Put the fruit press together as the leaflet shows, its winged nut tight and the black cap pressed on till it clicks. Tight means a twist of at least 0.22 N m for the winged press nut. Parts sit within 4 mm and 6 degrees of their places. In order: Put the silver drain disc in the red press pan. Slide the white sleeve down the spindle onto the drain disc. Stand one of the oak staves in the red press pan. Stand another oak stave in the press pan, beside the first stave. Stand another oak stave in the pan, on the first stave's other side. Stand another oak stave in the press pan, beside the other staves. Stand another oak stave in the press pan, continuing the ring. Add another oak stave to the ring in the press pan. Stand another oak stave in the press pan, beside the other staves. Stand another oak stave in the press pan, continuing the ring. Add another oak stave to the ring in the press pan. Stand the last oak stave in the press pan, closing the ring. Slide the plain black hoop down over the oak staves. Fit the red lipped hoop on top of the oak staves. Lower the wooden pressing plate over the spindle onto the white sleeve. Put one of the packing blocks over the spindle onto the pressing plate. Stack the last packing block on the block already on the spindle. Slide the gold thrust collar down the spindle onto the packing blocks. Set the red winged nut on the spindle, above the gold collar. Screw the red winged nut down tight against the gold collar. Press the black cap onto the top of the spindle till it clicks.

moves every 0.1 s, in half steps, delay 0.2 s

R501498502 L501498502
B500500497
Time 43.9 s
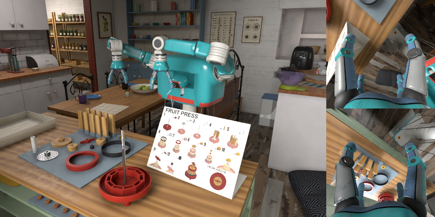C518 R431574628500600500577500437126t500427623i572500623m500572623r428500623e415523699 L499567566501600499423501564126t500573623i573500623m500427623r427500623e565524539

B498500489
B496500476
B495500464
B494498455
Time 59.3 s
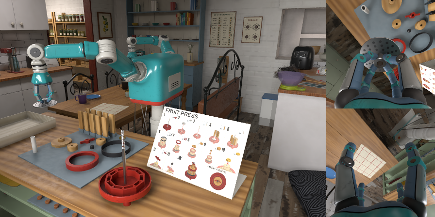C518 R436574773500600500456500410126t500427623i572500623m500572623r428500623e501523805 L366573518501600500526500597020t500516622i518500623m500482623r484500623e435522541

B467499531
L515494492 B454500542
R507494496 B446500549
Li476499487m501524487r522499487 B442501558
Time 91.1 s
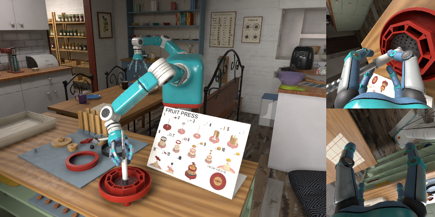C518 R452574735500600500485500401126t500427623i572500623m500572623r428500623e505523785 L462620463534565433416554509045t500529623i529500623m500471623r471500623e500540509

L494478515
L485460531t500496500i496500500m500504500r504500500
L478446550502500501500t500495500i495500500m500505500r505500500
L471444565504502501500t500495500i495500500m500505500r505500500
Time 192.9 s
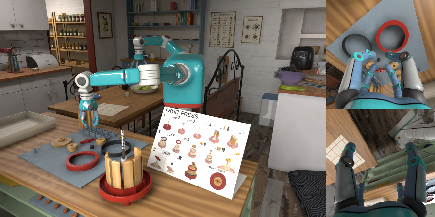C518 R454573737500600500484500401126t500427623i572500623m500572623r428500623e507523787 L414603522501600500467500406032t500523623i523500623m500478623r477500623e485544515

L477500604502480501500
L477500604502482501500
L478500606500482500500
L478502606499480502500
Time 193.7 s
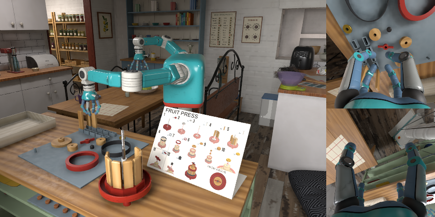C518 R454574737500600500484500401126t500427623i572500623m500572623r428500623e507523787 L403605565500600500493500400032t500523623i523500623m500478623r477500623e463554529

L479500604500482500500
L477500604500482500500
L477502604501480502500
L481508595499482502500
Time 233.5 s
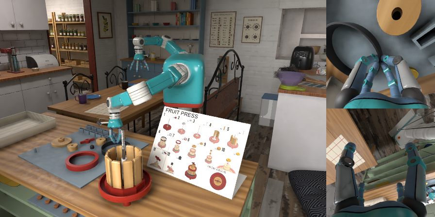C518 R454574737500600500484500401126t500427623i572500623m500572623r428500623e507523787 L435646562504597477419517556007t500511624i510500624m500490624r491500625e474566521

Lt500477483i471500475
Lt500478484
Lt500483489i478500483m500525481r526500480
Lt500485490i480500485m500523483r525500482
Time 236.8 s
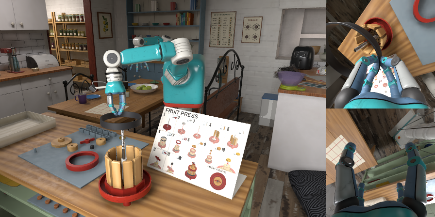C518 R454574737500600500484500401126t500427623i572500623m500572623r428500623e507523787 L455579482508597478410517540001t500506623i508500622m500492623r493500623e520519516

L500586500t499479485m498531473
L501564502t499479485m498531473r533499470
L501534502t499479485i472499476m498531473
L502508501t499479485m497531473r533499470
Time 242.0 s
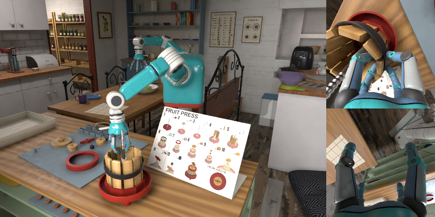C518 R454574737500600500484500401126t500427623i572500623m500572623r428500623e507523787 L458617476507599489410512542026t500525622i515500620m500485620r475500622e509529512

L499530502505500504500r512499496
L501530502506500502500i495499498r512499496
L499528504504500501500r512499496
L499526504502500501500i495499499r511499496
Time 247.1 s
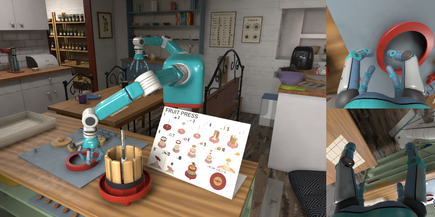C518 R454574737500600500484500401126t500427623i572500623m500572623r428500623e507523787 L417641500489599509401490491043t500529623i528500623m500472623r472500623e485554514

L502512501
hold
hold
Lt500496500i496500500m500504500r504500500
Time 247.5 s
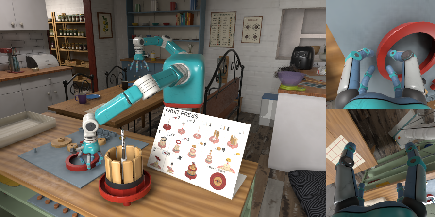C518 R454574737500600500484500401126t500427623i572500623m500572623r428500623e507523787 L416646500489599509401490491043t500529623i528500623m500472623r472500623e483558515

Lt500495500i495500500
Li495500500m500504500r505500500
Lt500495500i495500500m500504500r505500500
Lt500495500i495500500m500504500r505500500
Li495500500m500504500r505500500
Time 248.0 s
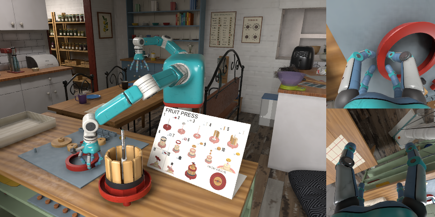C518 R454574737500600500484500401126t500427623i572500623m500572623r428500623e507523787 L416646500489599509401490491035t500524623i523500623m500476623r476500623e483558515

Lt500495500i495500500m500504500r505500500
Lt500495500i494500500m500504500r505500500
L502498499t500501500i500500499m500505500r506500500
Li500500499m500502500r507500499
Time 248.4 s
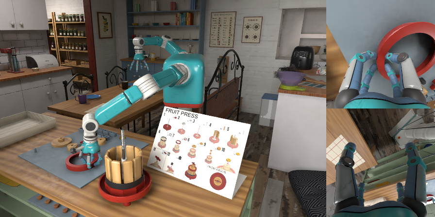C518 R454574737500600500484500401126t500427623i572500623m500572623r428500623e507523787 L416646500489599509401490491026t500519623i519500624m500480623r480500624e483558515

Lt500501499m500499500r507500499
Lm500499500r508500499
Lr508500499
Lr509500498
Lr510500498
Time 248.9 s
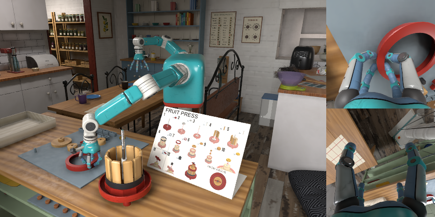C518 R454574737500600500484500401126t500427623i572500623m500572623r428500623e507523787 L416646500489599509401490491026t500520623i520500623m500480624r483500625e483558515

Lr510500498
Lr511500498
Lm500502499r510500497
Lt500496499i492500497m500508497r513500493
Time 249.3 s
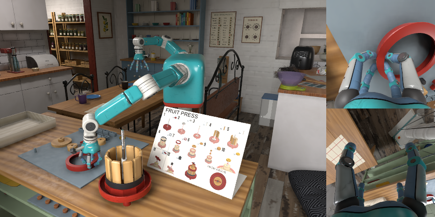C518 R454574737500600500484500401126t500427623i572500623m500572623r428500623e507523787 L416646500489599509401490491027t500520623i520500623m500480624r486500626e483558515

Lt500492497i486500494m500515494r518500489
Lt500489495i482500491m500518491r522500486
Lm500518491
Lt500493496r519500488
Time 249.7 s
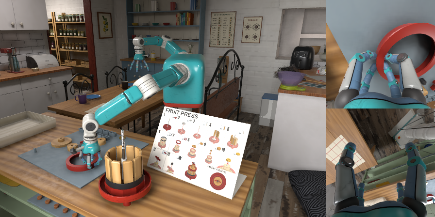C518 R454574737500600500484500401126t500427623i572500623m500572623r428500623e507523787 L416646500489599509401490491022t500517622i519500623m500481623r490500625e483558515

Lt500497498i489500495m500513495r514500492
L499494502502500501500
Li488500495
Lm500514494
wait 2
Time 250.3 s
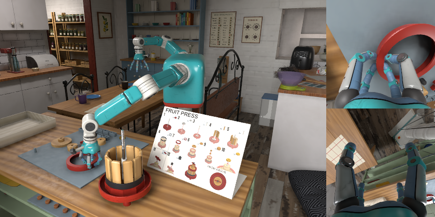C518 R454574737500600500484500401126t500427623i572500623m500572623r428500623e507523787 L416646500490599509401491491022t500516622i519500623m500481623r490500624e482558515

hold
L502490499
L502468499
L505442497
L518418487499498502500
L534402474501496502500t500494498i487499495m500515493r517499491
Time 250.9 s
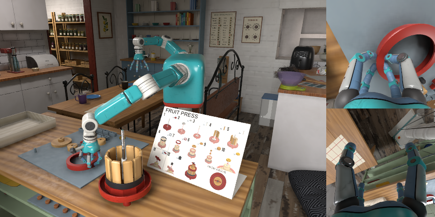C518 R453574737500600500484500401126t500427623i572500623m500572623r428500623e507523787 L416644500490599509401491491023t500517622i519500623m500480623r489500625e483557515

L546398463502496501500t500493497i486499494m500517492r518499489
L551402460502496501500t500492497i484499493m500519491r520499488
L553402461502494501500i484499492r520499488
L553402461501494502500t500493496i484499492r519499488
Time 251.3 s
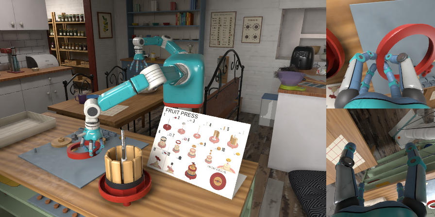C518 R454574737500600500484500401126t500427623i572500623m500572623r428500623e507523787 L423625495490599508401491489023t500517622i519500623m500480623r489500625e492545512

L553402461501496502500i484499492r519499488
L553404459500496500500i484499493r519499489
L553406459500494500500i484498492r518498489
L556408456502494501500i484498493r518498490
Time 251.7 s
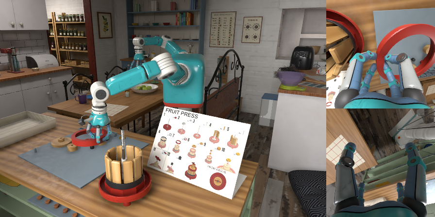C518 R454574737500600500484500401126t500427623i572500623m500572623r428500623e507523787 L434605487489599508402490485022t500516622i519500623m500481623r490500624e503533512

L564416452502494501500i484498492r518498489e538478505
L570426445502494501500i484498493r518498490
L577440441501496502500i484498492r518498489
L583450436500496500500t500493497i484498492m500519490r518498489
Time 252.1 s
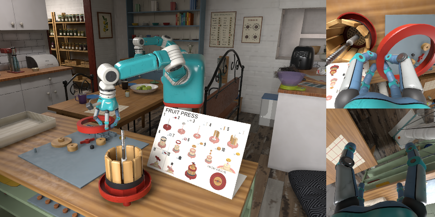C518 R454574737500600500484500401126t500427623i572500623m500572623r428500623e507523787 L446587477489599507402491480022t500516622i519500623m500481623r490500624e512526513

L585458437500494500500i484498492r518498489
L585468437502494501500i484498492r518498489
L580492438501494502500i484498492r518498489
L570520445499496502500i484498493r518498490
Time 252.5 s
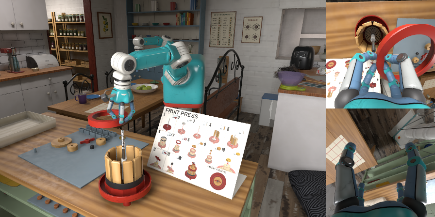C518 R454574737500600500484500401126t500427623i572500623m500572623r428500623e507523787 L463576464489599507403491477022t500516622i519500622m500481623r490500624e517523514

L543558466i484498493r518498490
L516588488i484497493r518497490
L502588501i484497493r517497490
L501566502i484497492r518497489
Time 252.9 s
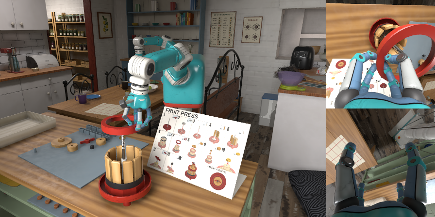C518 R454573737500600500484500401126t500427623i572500623m500572623r428500623e507523787 L478581453488599507404490474021t500516622i519500622m500481623r490500624e518525513

L501534502i484497492r518497489
Li484497492r518497489
Li484497492r518497489
L502494501i484497492r518497489
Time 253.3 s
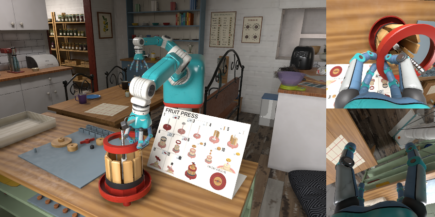C518 R454574737500600500484500401126t500427623i572500623m500572623r428500623e507523787 L478597453488599507404491474022t500516622i519500623m500481623r490500625e516527512

Li484497492r518497489
Li484497492r517497489
Li484497492r517497489
Li484497492r517497490
L500498500501500502500i484497492r517497490
L498512499503500503500i484497492r517497490
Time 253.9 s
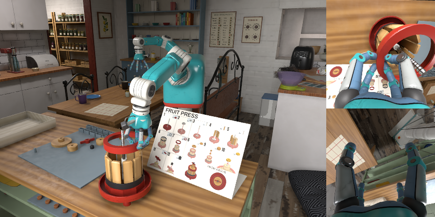C518 R454574737500600500484500401126t500427623i572500623m500572623r428500623e507523787 L478597453488599507404490474022t500516622i518500622m500481623r490500624e516527512

L496526499505500504500i484497492r517497490
L496532499505500504500i484497492r517497490
L499526498i484497492r517497490
L502520501501500502500i484497492r517496490
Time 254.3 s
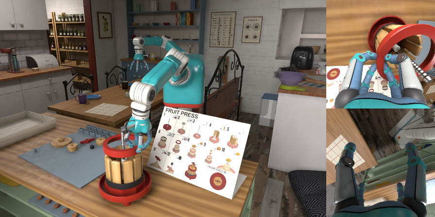C518 R454574737500600500484500401126t500427623i572500623m500572623r428500623e507523787 L477601453487599509404490474022t500516622i518500622m500481623r490500624e514529512

L502514501i484497492r517496490
L499514502i484496492r517496490
L499514502i484496492r517496490
L499508502i484496492r517496490
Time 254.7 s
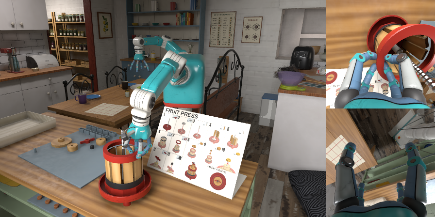C518 R454574737500600500484500401126t500427623i572500623m500572623r428500623e507523787 L477607452486599510404489473022t500516622i518500622m500481623r490500624e512532511

Li484496493r517496491
Li484496493r517496491
L501496502i484496493r517496491
Li484496492r517496490
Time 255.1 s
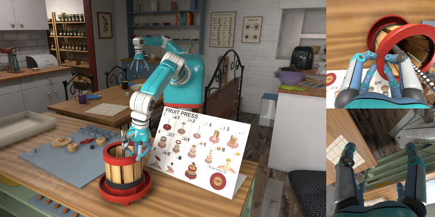C518 R454574737500600500484500401126t500427623i572500623m500572623r428500623e507523787 L476609453486599509404489473022t500516622i518500622m500481623r490500624e511533511

Lt500494497i484496492r517496490
L502496501t500495498i488497495m500515493r513497493
Lt500498499i496499498m500505498r505499498
Lt500501500i501500500m500499500r499500500
Lt500502500i502500500m500498500r498500500
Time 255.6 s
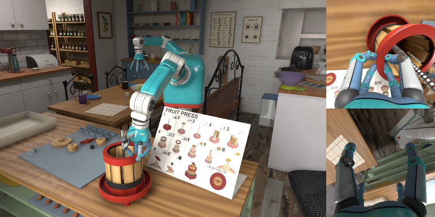C518 R454574737500600500484500401126t500427623i572500623m500572623r428500623e507523787 L476609453486599510404489473022t500516622i518500623m500481623r490500625e511533511

L502496501500500500500t500503500i503500500m500497500r498500499
Lt500504500i504500500m500497500r497500499
Lt500510500i510500500m500491499r484500497
Lt500508500i507500500r484500498
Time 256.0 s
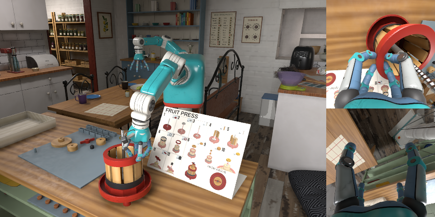C518 R454574737500600500484500401126t500427623i572500623m500572623r428500623e507523787 L477609453486599509404489473028t500519623i522500623m500477623r486500626e511533511

Li504500500m500496500r488500499
hold
Lm500502500r499500500
L500498500
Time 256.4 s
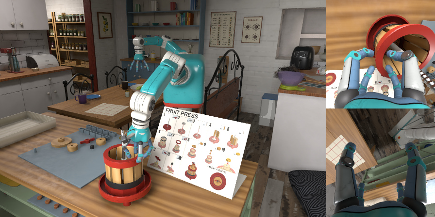C518 R454574737500600500484500401126t500427623i572500623m500572623r428500623e507523787 L477609453486599510404489473043t500527623i529500623m500470623r474500623e511532511

Lm500501500
hold
L500494500
L502476501
L502452501
L502430501
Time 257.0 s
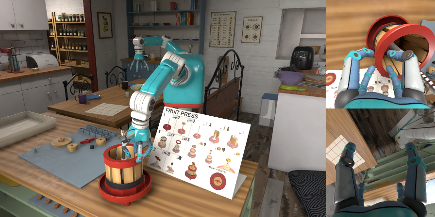C518 R454574737500600500484500401126t500427623i572500623m500572623r428500623e507523787 L476608453486599510404489473043t500528623i529500623m500472623r472500623e511533511

L503416505
L506408514e540470511
L510410524e546468513
L509422526e540472513
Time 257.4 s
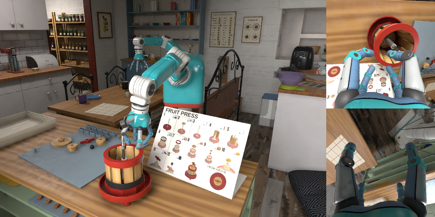C518 R454574737500600500484500401126t500427623i572500623m500572623r428500623e507523787 L477593454487599509404489473043t500528623i529500623m500472623r472500623e515528512

L509442521
L503468511
hold
L500498500
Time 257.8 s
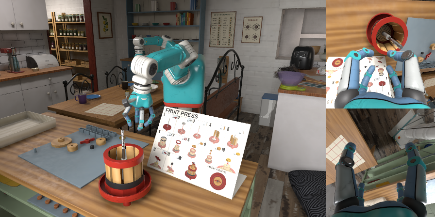C518 R454574737500600500484500401126t500427623i572500623m500572623r428500623e507523787 L478578458486599509404489473043t500528623i529500623m500472623r472500623e523522515

hold
B501500499
B505500489
B514500472
R497500503 L493498502 B522499454
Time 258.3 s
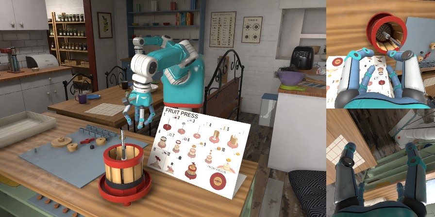C518 R454574737500600500484500401126t500427623i572500623m500572623r428500623e507523787 L478578459486599510404489474043t500528623i529500623m500472623r472500623e524522515

B526499443
R499498502 L495498503 B526500440
B522498451
B515497472
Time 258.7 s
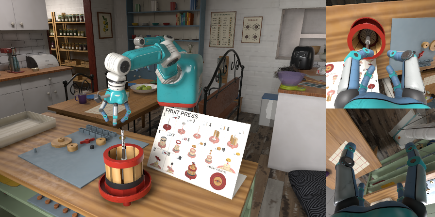C518 R455574748500600500474500403126t500427623i572500623m500572623r428500623e513523791 L449578468487599511402489484043t500528623i529500623m500472623r472500623e501522519

L507496498
R503496497 L510496494
hold
hold
